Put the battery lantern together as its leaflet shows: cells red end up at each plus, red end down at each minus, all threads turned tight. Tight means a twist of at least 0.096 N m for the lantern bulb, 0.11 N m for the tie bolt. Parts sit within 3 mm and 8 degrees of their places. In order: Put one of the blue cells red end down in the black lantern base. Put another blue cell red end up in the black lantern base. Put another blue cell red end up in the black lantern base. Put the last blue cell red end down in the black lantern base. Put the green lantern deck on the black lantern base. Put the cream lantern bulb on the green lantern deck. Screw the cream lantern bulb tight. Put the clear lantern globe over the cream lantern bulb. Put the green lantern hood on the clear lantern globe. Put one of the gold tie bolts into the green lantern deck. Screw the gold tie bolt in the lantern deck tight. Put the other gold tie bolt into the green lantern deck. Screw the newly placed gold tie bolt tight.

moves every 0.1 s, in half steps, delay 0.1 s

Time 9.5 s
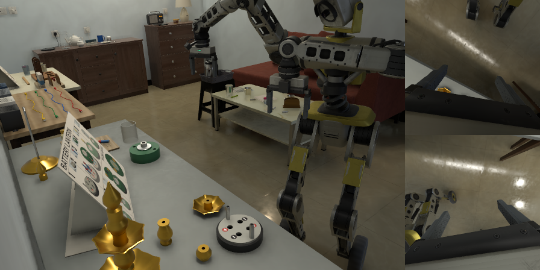C524 R495591617500600500418500557110e539507567 L563600498500600500582500443110e629554469

hold
B500500498
B500500492
B500500485
B500500477
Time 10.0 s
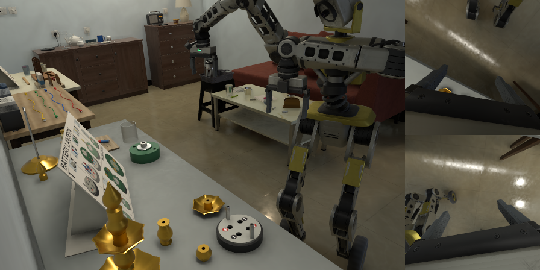C524 R496591619500600500418500558110e539507568 L562600499500600500581500442110e628554469

B500500469
R501500503 L499500502 B500500462
B500500456
B500500450
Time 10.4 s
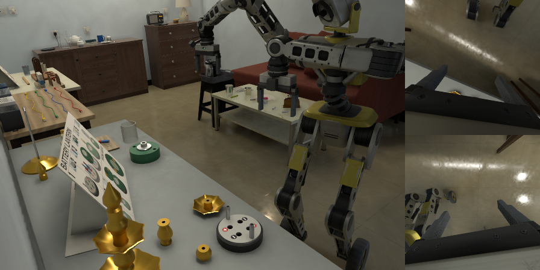C524 R502591633500600500425500566110e539507577 L555600507500600500575500434110e618554470

B500500443
B500500438
R500500502 B500500434
B500500430
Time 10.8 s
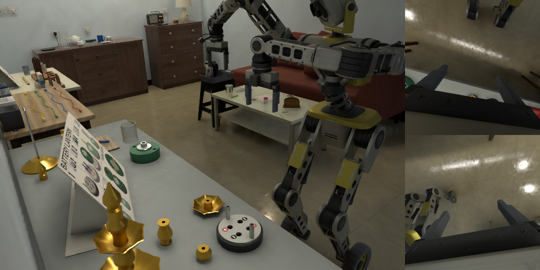C524 R515591656500600500438500578110e541507593 L544600522500600500562500422110e601554474

B500500426
L498500502 B500500423
B500500420
B500500419
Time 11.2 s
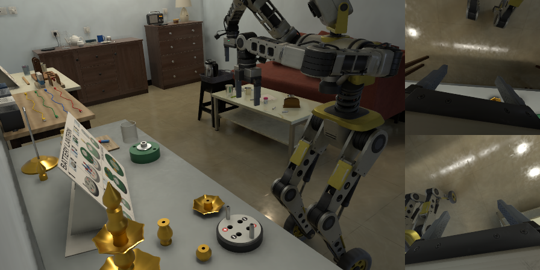C524 R538591681500600500458500591110e548507613 L535600544500600500542500409110e580554484

B500500419
R502500499 B500500419
B500500420
B500500421
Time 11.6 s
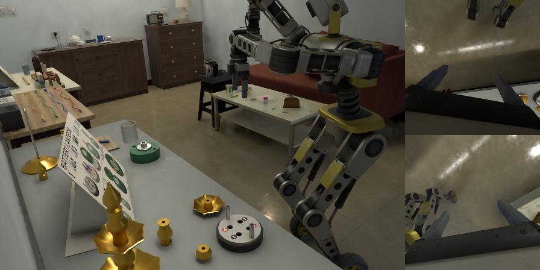C524 R568591701500600500482500598110e561507633 L531600569500600500518500402110e559554500

B500500423
B500500426
B500500430
B500500435
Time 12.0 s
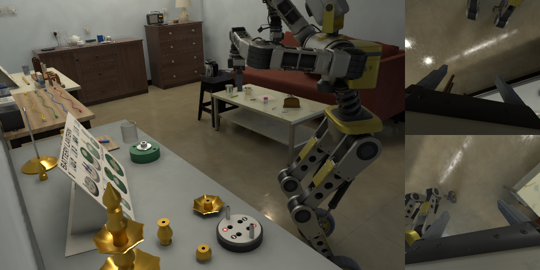C524 R604591713500600500508500600110e582507651 L534600596500600500492500400110e542554524

B500500439
L500500497 B500500444
R499500501 B500500450
R497500500 B500500457
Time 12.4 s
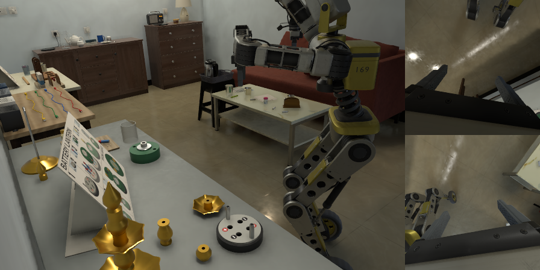C524 R627591716500600500524500597110e593507657 L539600610500600500476500403110e536554537

B500500464
B500500471
B500500478
B500500485
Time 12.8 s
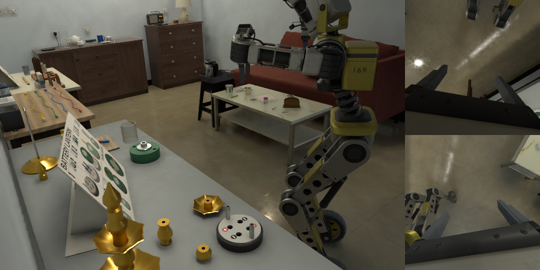C524 R641591716500600500534500594110e603507661 L544600620500600500466500406110e532554548

R497500500 L498500499
B503500499
B509500500
B518500500
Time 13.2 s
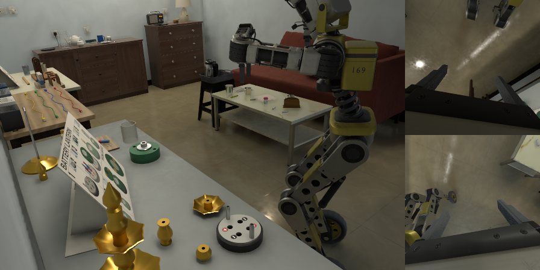C524 R643591716500600500536500593110e605507662 L544600622500600500464500407110e531554551

B526500500
B534500500
B541500500
B547500500
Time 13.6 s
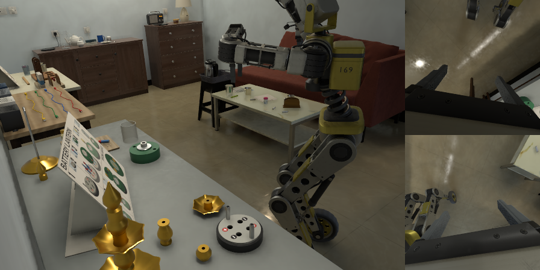C524 R631591720500600500535500593110e595507666 L532600626500600500464500407110e521554555

B553500500
B558500500
B562500500
B565500500
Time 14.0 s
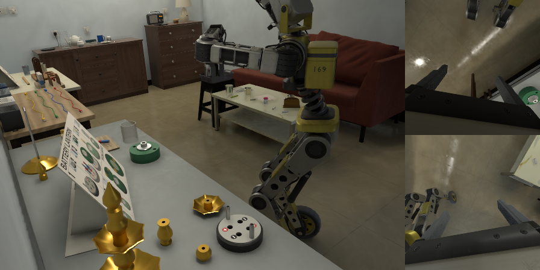C524 R608591729500600500535500594110e573507674 L509600635500600500464500407110e500554563

B568500500
B569500500
B568500500
B567500500
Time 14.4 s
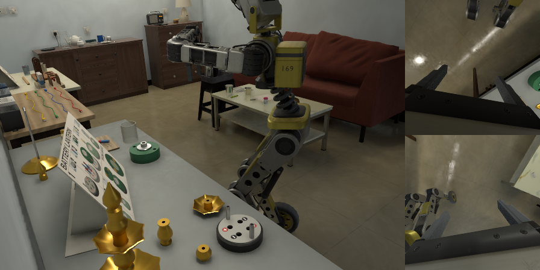C524 R580591740500600500535500594110e545507684 L480600646500600500464500407110e472554574

B566500500
B563500500
B559500500
B554500500
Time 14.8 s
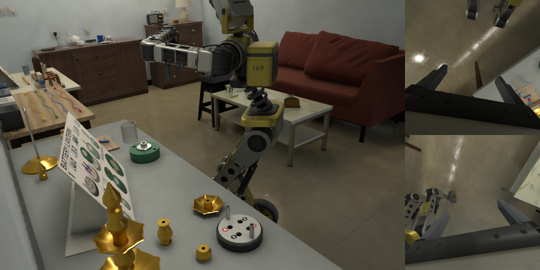C524 R553591750500600500535500594110e518507695 L453600656500600500464500407110e444554584

B548500500
B542500500
B535500500
B528500500
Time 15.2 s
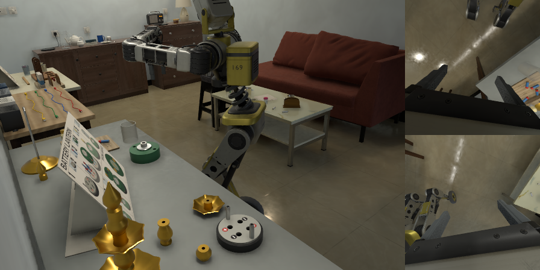C524 R533591757500600500535500594110e497507703 L434600663500600500464500407110e423554592

B520500500
B511500500
B504500501
B501500506
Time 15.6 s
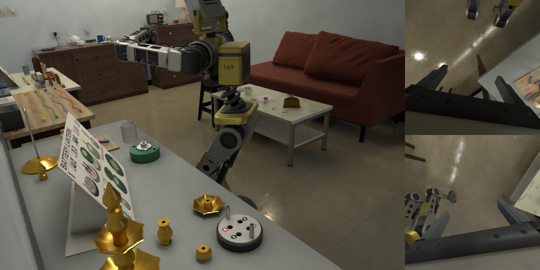C524 R526591760500600500535500594110e488507706 L427600666500600500465500407110e415554595

B502500515
B505500524
L498500499 B508500532
R497500500 B510500541
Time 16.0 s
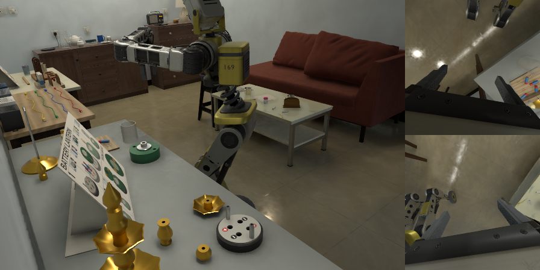C524 R517591761500600500530500595110e483507705 L423600661500600500470500405110e415554592

L498500499 B511501549
B512501555
R499498499 B513501561
B514501567
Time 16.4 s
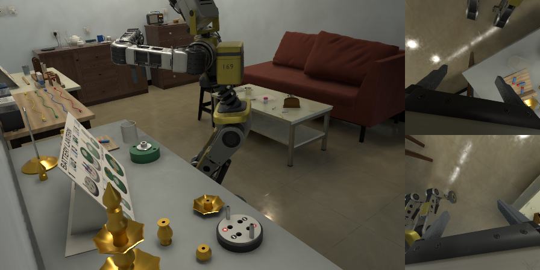C524 R489591761500600500515500599110e466507701 L412600648500600500485500401110e415554578

B515501572
R499500498 B516501575
B516501577
B517501579
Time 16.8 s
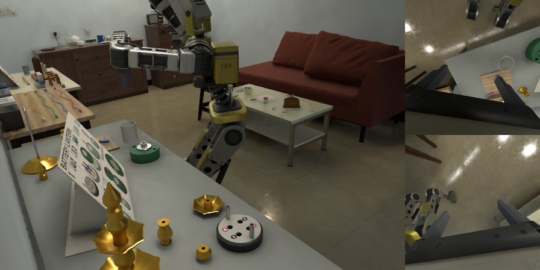C524 R446591751500600500489500599110e436507686 L400600622500600500511500401110e421554554

L501500497 B517501580
B517501579
B516501577
B516501575
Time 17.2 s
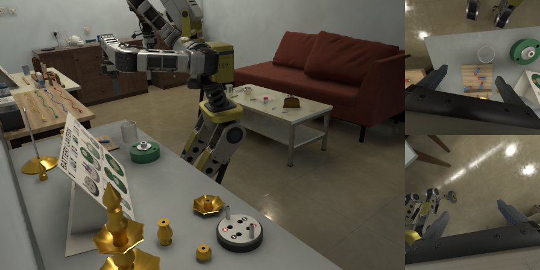C524 R412591735500600500468500595110e419507671 L395600599500600500532500405110e429554539

B515501572
B514501567
L500500502 B513501561
B512501555
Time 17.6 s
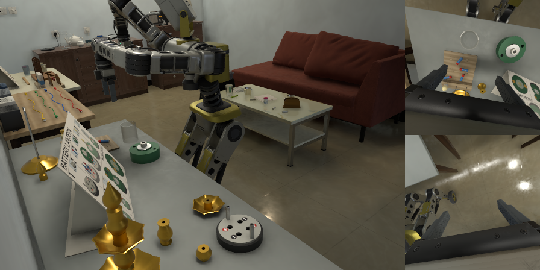C524 R382591711500600500448500586110e403507650 L395600575500600500552500414110e442554523

B510501548
B508500540
R502500502 B507500531
B505500523
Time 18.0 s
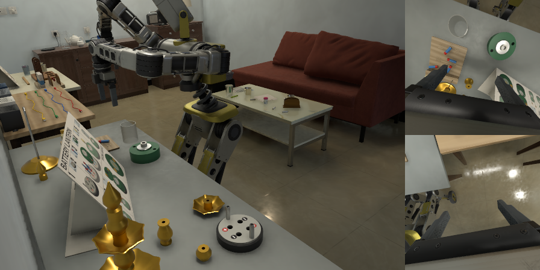C524 R365591692500600500436500577110e393507632 L398600559500600500564500423110e454554513

R502500502 B503500515
L500500502
hold
R500500502
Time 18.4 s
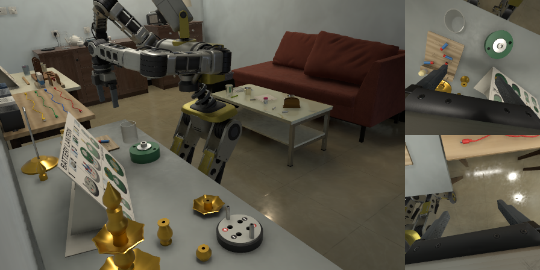C524 R363591688500600500434500575110e392507629 L399600556500600500566500425110e456554512

hold
hold
hold
E508502
E530508
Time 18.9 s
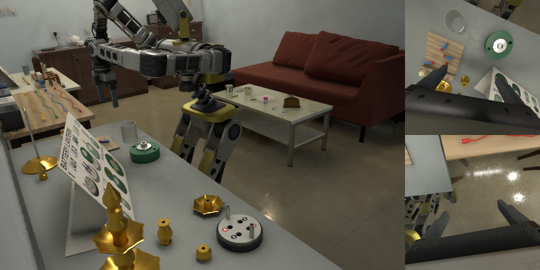C524 R363591689500600500434500575110e392507629 L399600557500600500566500425110e455554512

E562517
E595525
E619531
E629534
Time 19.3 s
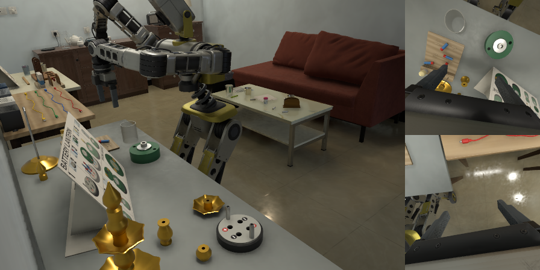C524 R363591689500600500434500575110e392507629 L399600557500600500566500425110e455554512

E624533
E604528
E572519
hold
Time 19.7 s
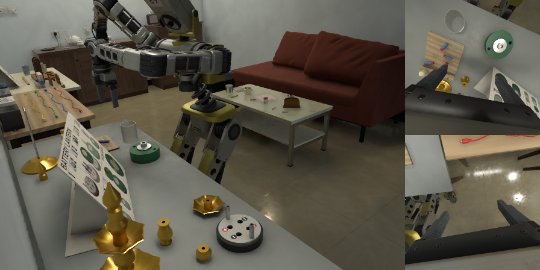C524 R363591689500600500434500575110e392507629 L399600557500600500566500425110e455554512

hold
hold
hold
hold
hold
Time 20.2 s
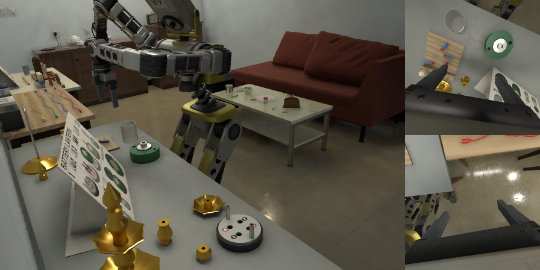C524 R363591689500600500434500575110e392507629 L399600557500600500566500425110e455554512

hold
L492518510498508504460
L481538523496516509460
L472562539494526513460
L464580548494534518472
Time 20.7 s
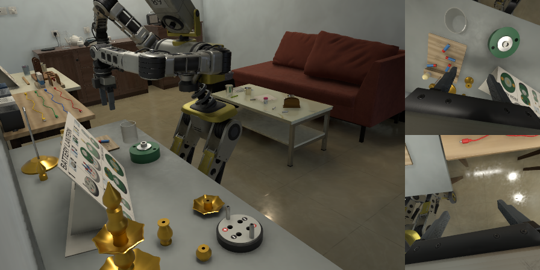C524 R363591689500600500434500575110e392507629 L396606560495600498559501419057e454556514

L460590553494536520500
L458592557492538521500
L458592557492540521500
L459588556492538521500
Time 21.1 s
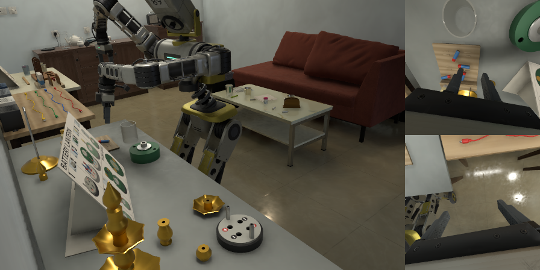C524 R363591689500600500434500575110e392507629 L387626572480598496533503406042e448565521

L463578551493534519500
L470566542493528516500
L477548531496520512500
L486530518498514508500
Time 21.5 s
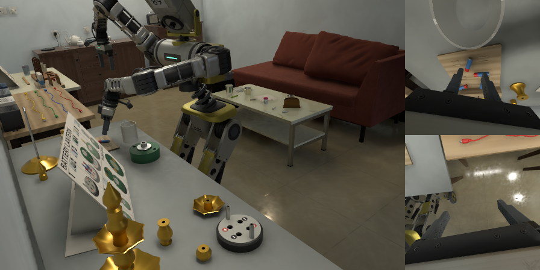C524 R363591689500600500434500575110e392507629 L380642582467594497510500400042e444574530

L493514507
L497504502
hold
hold
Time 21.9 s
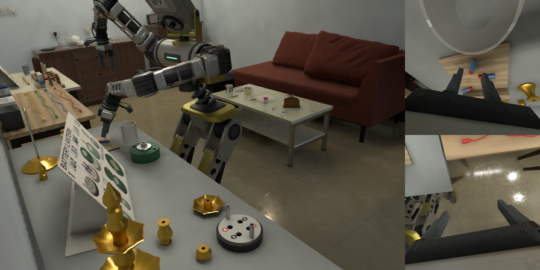C524 R363591689500600500434500575110e392507629 L378645584465594498506500400042e443576532

hold
L500520500501500502494
L500538500
L502540499
L501532502
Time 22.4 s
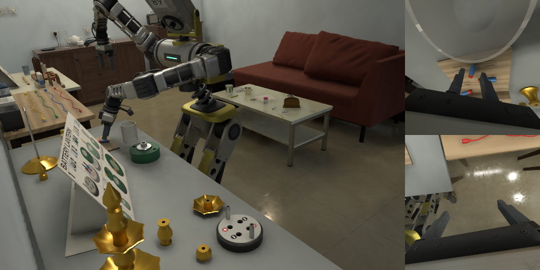C524 R363591689500600500434500575110e392507629 L379649584464593498506500400036e444578532

L500518500
hold
hold
L500500500498500501465
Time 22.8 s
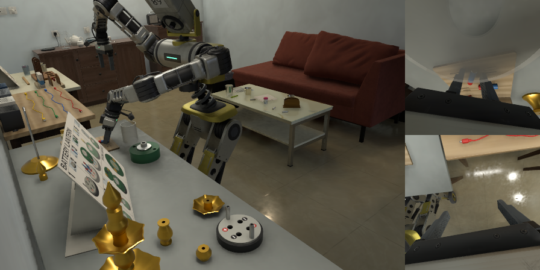C524 R363591689500600500434500575110e392507629 L379653584464593498506500400035e444581533

hold
hold
hold
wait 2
L502476496502498499500
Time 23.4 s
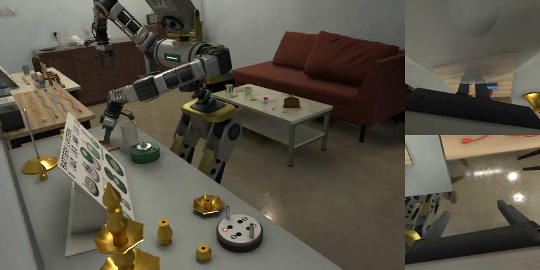C524 R363591689500600500434500575110e392507629 L379653584464593498506500400013e444580534

L507450489503492501500
L525434461505468504500
L545432437507442507500
L556432420510428508500
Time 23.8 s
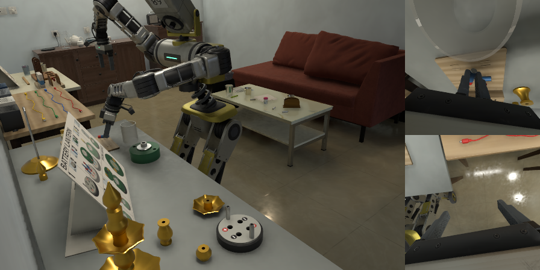C524 R363591689500600500434500575110e392507629 L383642578462592494523503403013e447573524

L562434414510424508500e544482430
L563438412511424510500e547482435
L563442412511422510500e551482438
L563444409510422513500
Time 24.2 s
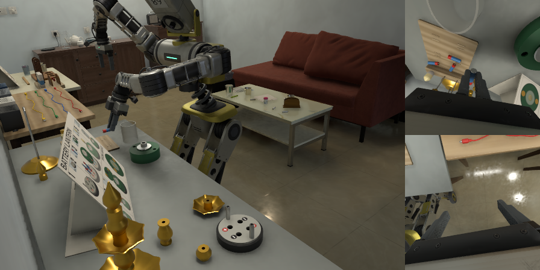C524 R363591689500600500434500575110e392507629 L395629562462591482566513426013e455570512

L566452409508422516500
L566458409505424520500
L565464408503424524500
L567472407500426526500e563488458
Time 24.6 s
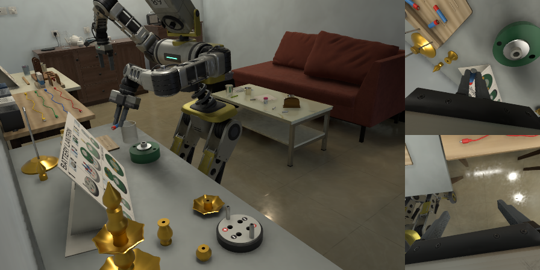C524 R363591689500600500434500575110e392507629 L411617540466587465594529482013e471567498

L567478407498426527500e564472463
L567484407496426531500e563460468
L568490406494428532500e561450476
L570494407492430533500e558452483
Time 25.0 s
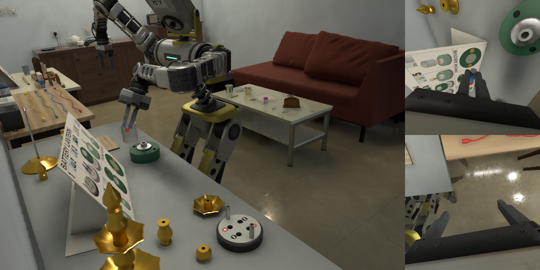C524 R363591689500600500434500575110e392507629 L424613522471580448584548526013e482561492

L569496410491430534500e552460489
L570496412491430534500e551466492
L570496412491430534500e555484490
L572498411491430534500e561506488
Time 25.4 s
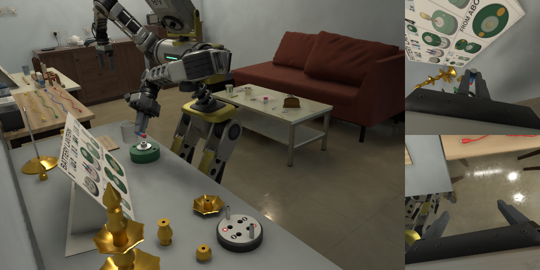C524 R363591689500600500434500575110e392507629 L439612502484570431545568558013e495552489

L573498412491430534500
L572498415491432534500
L572500415489432535500
L572502415487432536500
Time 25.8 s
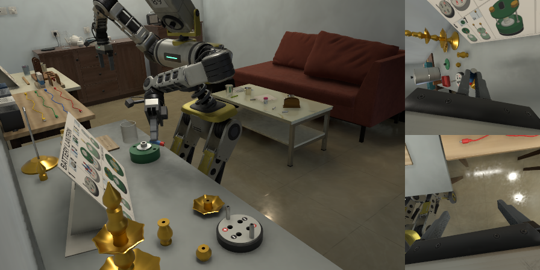C524 R363591689500600500434500575110e392507629 L457611480509563423485577562013e513556487

L573504417484434536500
L573508417483434537500
L572510415478436537500e546512506
L574516414473438536500e535512507
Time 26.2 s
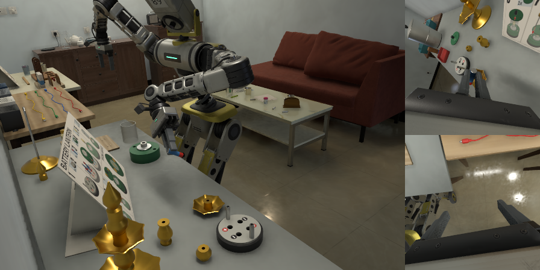C524 R363591689500600500434500575110e392507629 L472613464529560425442573537013e523560487

L574520414469438533500e524516504
L574526414463440532500
L572530415459444533500
L570536416457446529500
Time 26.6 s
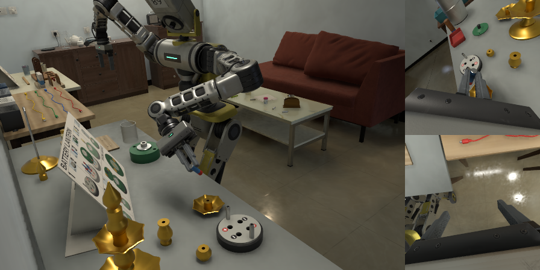C524 R363591689500600500434500575110e392507629 L489617444549553431419557486013e529563488

L569538417453446527500
L567540418450446526500
L565542422452450525500
L553552437461460520500
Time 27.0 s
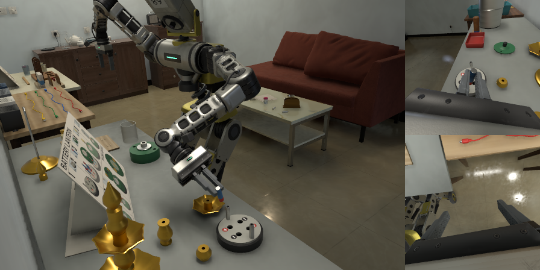C524 R363591689500600500434500575110e392507629 L505625426568541439427525437013e526570488

L537560453469470515500
L517554475482484509500
L502542492
L496524500
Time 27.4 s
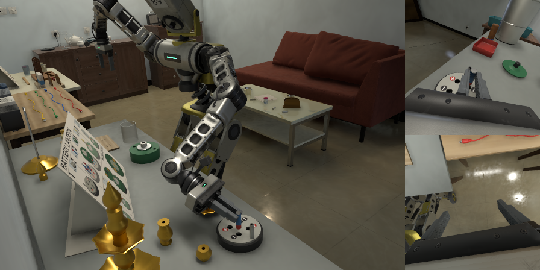C524 R363591689500600500434500575110e392507629 L515637415577536448444500417013e515579488

hold
hold
hold
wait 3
L498502501
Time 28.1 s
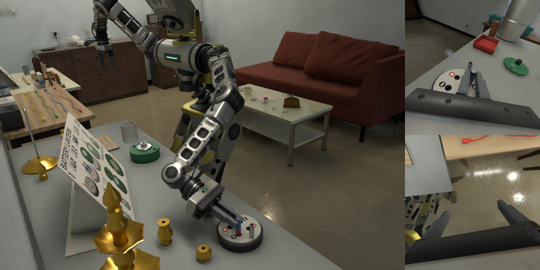C524 R363591689500600500434500575110e392507629 L514640415577536447443500418013e514581488

L499506503
L501510502
L500512500
L500512500501500502500
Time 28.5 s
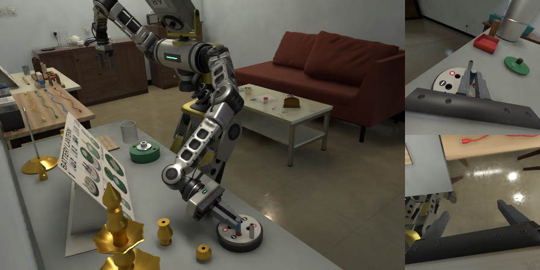C524 R363591689500600500434500575110e392507629 L514641415577536447443500418013e514582488

L498512501
L500510500
L500512500
L500510500
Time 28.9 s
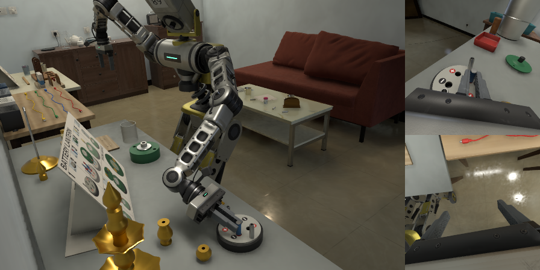C524 R363591689500600500434500575110e392507629 L515644415577537447443500418013e513583489

L498510501500500500510
L498506501500500500509
hold
hold
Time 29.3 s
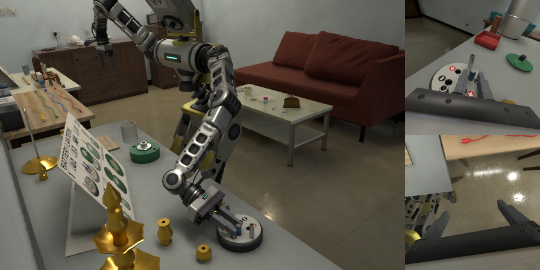C524 R363591689500600500434500575110e392507629 L514645415577537447443500418022e512584489

hold
hold
hold
hold
L500476500e505478492
